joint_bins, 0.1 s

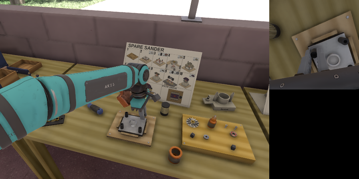R joints 11 -1 108 -11 71 -97, 626 -149 893, 0 -18 -98, -100 0 0, 14. Camera 138 -315 1434, 73 32 -60, 41 -91 1

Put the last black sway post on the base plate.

128 128 129 128 127 128 0
